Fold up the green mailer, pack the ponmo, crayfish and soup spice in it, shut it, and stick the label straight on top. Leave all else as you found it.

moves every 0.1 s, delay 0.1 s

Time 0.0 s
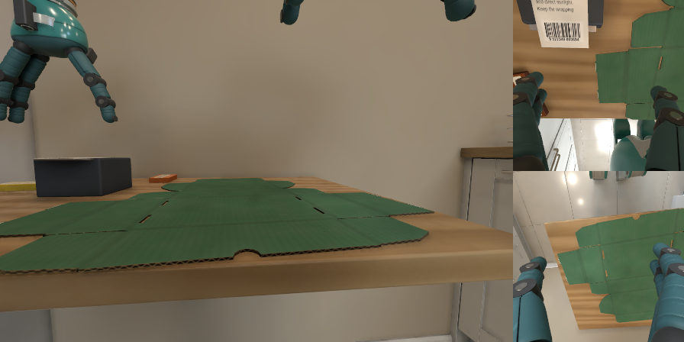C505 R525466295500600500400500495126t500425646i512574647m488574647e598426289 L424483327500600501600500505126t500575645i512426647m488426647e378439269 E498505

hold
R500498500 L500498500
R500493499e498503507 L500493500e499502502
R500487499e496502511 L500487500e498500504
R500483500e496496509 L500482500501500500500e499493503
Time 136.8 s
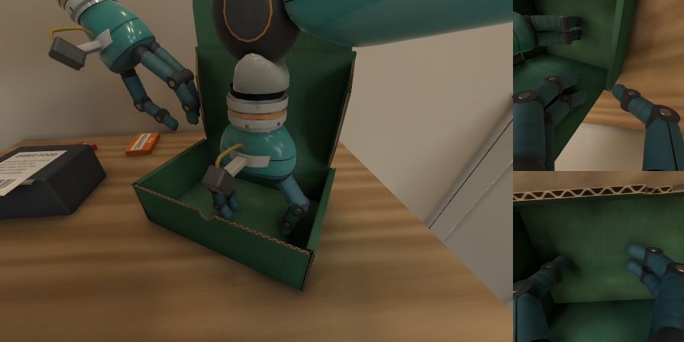C535 R499555300499600502409498542073t500454645i512544646m488544647e569482277 L469527328547588505417541538036t500525645i512466648m488477646e382475281 E512535

Rt500503501i500504502 L519498503515497505500m500489501
L521498507513497506500m500496501
L520497511509498505500m500505500
Ri500504501 L515496511505499504500
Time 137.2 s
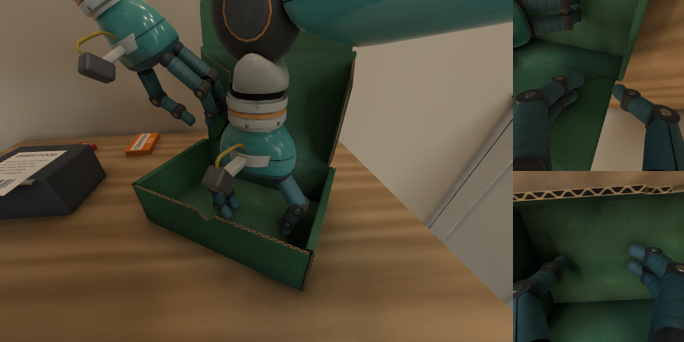C535 R499555300499600502409498542073t500455646i512544647m488545647e569482277 L477526329539588527412526541038t500525645i512475647m488466648e385475284 E512535

L500498498498501503500
Rt500503500 L486500483492502503500
Ri500504501 L479501476489502503500
L480501476489502502500m500501500
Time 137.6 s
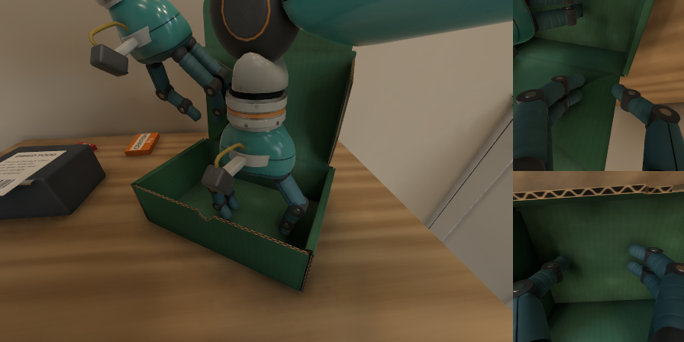C535 R499555300499600502409499542073t500455646i512544647m488545647e569482277 L478524327534590526411522541035t500525645i512475647m488471648e387474286 E512535

L488501486493502501500m500502500
L496501496497501501500
hold
hold
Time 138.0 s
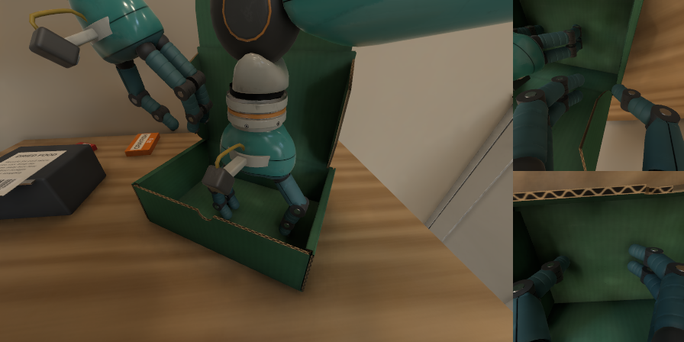C535 R499555300499600502409499542073t500455646i512544647m488545647e569482277 L472525320533593515412524541034t500525645i512475647m488473648e384472283 E512535

Rt500502500m500500499
hold
Rm500499500 L500502501
hold
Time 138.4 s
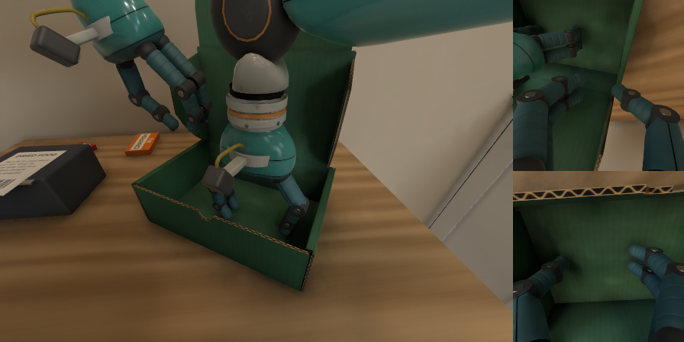C535 R499555300499600502409499542073t500455645i512544646m488545646e569482277 L472525320533593515412524541034t500525645i512475647m488473647e384472283 E512535

hold
hold
R497492498t500493500i500513501m500509500 L487501498497501505500t500528500i500473500m500474499
R493472497t500485500i500524500m500519500e495481505 L474501495494502510500t500537500i500464500m500466499
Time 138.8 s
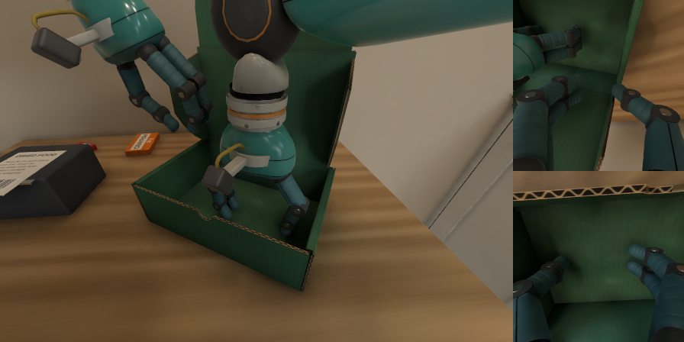C535 R498553300500600501409499542076t500454646i512548647m488546647e569481277 L470525319530595513411522541044t500531646i512470647m488469648e383471283 E512535

R490456498t500475500i500523499m500523500e494472506 L470500495493502511500t500539500i500463500m500462499
R494455496t500477500i500519499m500517501e497473503 L471502493493501511500t500528499i500476499
R505463492500500500500t500484499i500509499m500510500 L472503491494500509500t500514500i500487500m500488500
R517473490t500494500i500503500m500507500 L474502489495498507500t500506500i500490499m500492499
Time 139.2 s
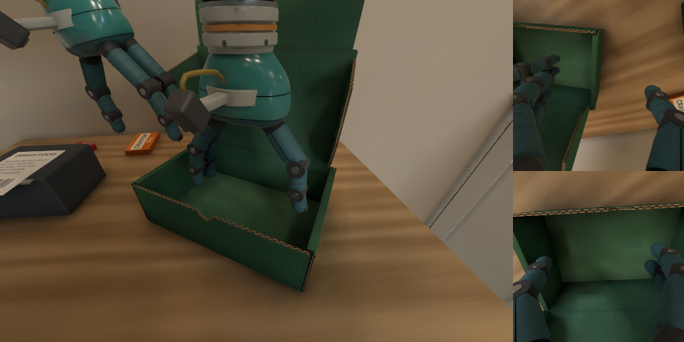C535 R497535298500600502409499542126t500427646i512574646m488570647e570470278 L457525316515599504409513541123t500572646i512432647m488432647e381467281 E512535

R530484487499500501500t500497500m500504499 L476504485496495505500t500504499i500494499
R539489485499500502500t500499500 L477503484497493502500t500503499
R544492483500500502500 L478502483497493501500t500501500m500498500
R544492483 L478502483497493501500
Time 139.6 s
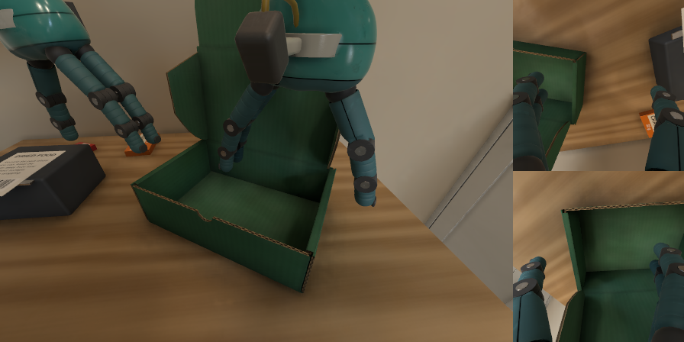C535 R510529292498600502409498542126t500425646i512574647m488573647e582468275 L447526310511599500406510533126t500576645i512426647m488427647e376464275 E512535

R543492484499500501500 L478503483497493502500t500499500
R543493484499500501500 L477503483497493502500
R543493484500500501500e542489470 L478502484497493501500
R541493484500500501500 L479502485498493501500
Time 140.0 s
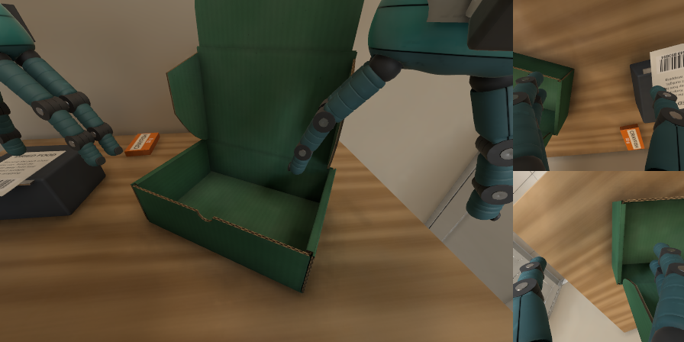C535 R532525284496600503409495542126t500425646i512574647m488574646e606464261 L436527301509600497403509521126t500575646i512426647m488426647e368457264 E512535

R525495490 L487502490498496501500
R508499497499500500500
R500501501
L500501501500500500500
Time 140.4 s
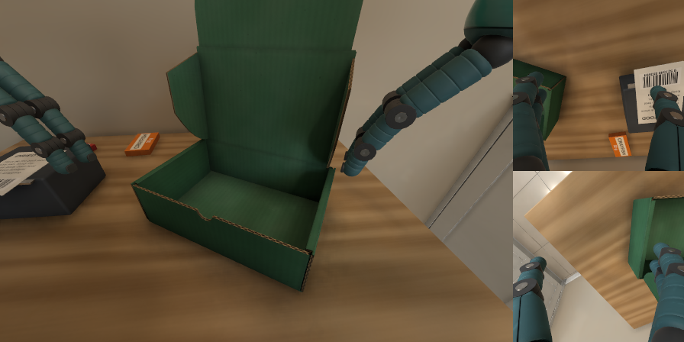C535 R539523282495600502409495542126t500425646i512574647m488574646e612462256 L433527299508600496402509517126t500575645i512426647m488426647e367454261 E512535

hold
hold
hold
L500501499
hold
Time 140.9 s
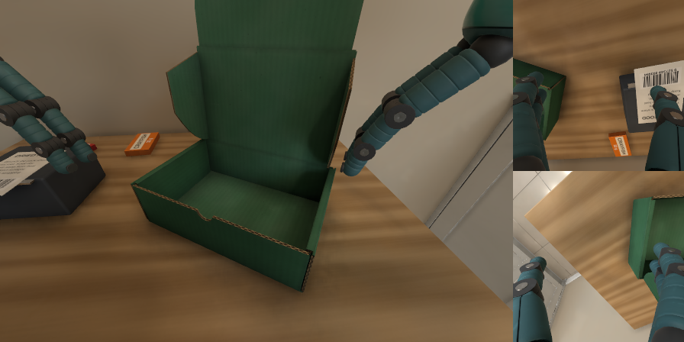C535 R538523282496600502409495542126t500425646i512574647m488574646e612462256 L433527299508600496402509517126t500575645i512426647m488426647e367454261 E512535

R500500500
L500500500
hold
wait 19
L483502487498496501500t500491500i500508500m500509500
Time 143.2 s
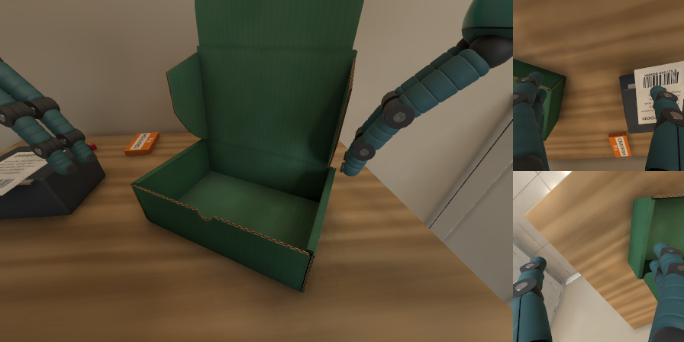C535 R538523282496600502409495542126t500425646i512574647m488574646e612462256 L433527298508600496402509517126t500575645i512426647m488426647e367454261 E512535

L465504473497491502500t500488500i500512500m500512500
L459504468497490501500t500489500i500511500m500511500
L460505468497490501500t500492499i500511499m500510499
L460505470496490502500t500494500i500504500m500503500
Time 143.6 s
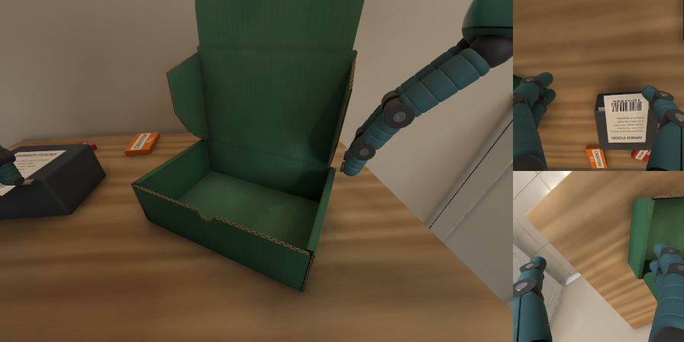C535 R538523282495600502409495542126t500425646i512574647m488574646e612462256 L419529288507600493400508505107t500563646i512438647m488438647e364443248 E512535

L460505470496490502500t500495500i500504500m500504500e506467464
L460504470496490502500t500503501i500503500
L460504469497490502500t500495502i500510501m500510501
L459505469496489502500t500498500i500501500m500502500
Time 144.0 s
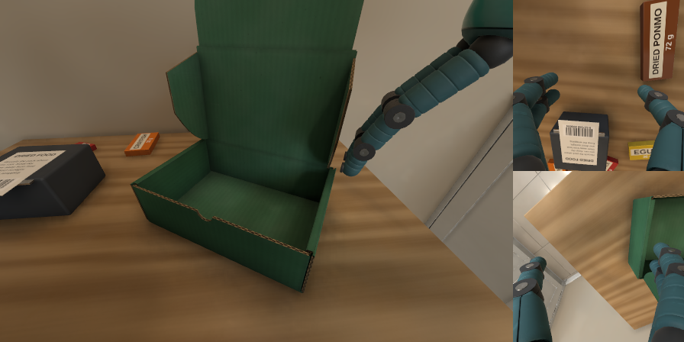C535 R538523282495600502409495542126t500425646i512574647m488574646e612462256 L401531274506599489401504489099t500560646i512444647m488443647e367428232 E512535

L460505470496490502500t500490500i500506500m500506500
L460505471497490502500t500500498i500497499m500498499
L462504472497491502500t500502499
L477502482498494501500i500496500
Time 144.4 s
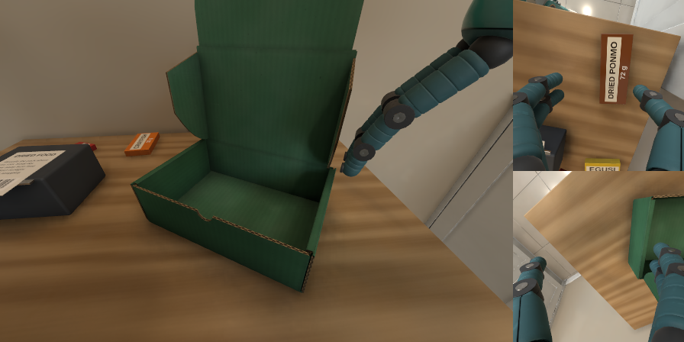C535 R538523282495600502409495542126t500425646i512574647m488574646e612462256 L383533260505599485403501474089t500554646i512448647m488448647e372419222 E512535

L493501494m500498500
hold
hold
hold
